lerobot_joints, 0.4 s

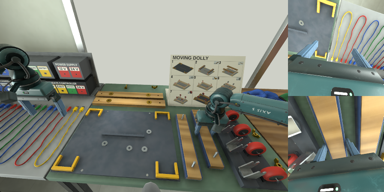R joints 82 51 -97 97 -97 78 -131, 474 -259 11, 0 0 -100, 4 100 0, 58. L joints 99 73 -90 104 -85 98 -148, 422 382 164, 0 0 -100, 0 100 0, 110. Torso joints 345. Base. Camera 116 4 481, 80 4 -60, 5 -100 0
{"right_j1.pos": 82.3, "right_j2.pos": 51.1, "right_j3.pos": -96.7, "right_j4.pos": 96.8, "right_j5.pos": -96.6, "right_j6.pos": 78.0, "right_j7.pos": -131.0, "right_grip.pos": 53, "left_j1.pos": 99.1, "left_j2.pos": 73.0, "left_j3.pos": -90.1, "left_j4.pos": 104.2, "left_j5.pos": -85.3, "left_j6.pos": 97.6, "left_j7.pos": -148.4, "left_grip.pos": 100, "t1.pos": 344.6, "forward.pos": 0.0, "left.pos": 0.0, "turn_left.pos": 0.0}

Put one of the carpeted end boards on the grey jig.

{"right_j1.pos": 83.4, "right_j2.pos": 51.4, "right_j3.pos": -96.1, "right_j4.pos": 97.4, "right_j5.pos": -95.8, "right_j6.pos": 79.3, "right_j7.pos": -130.9, "right_grip.pos": 43, "left_j1.pos": 99.1, "left_j2.pos": 73.1, "left_j3.pos": -90.1, "left_j4.pos": 104.3, "left_j5.pos": -85.3, "left_j6.pos": 97.6, "left_j7.pos": -148.5, "left_grip.pos": 100, "t1.pos": 344.7, "forward.pos": -0.1, "left.pos": 0.1, "turn_left.pos": 0.0}
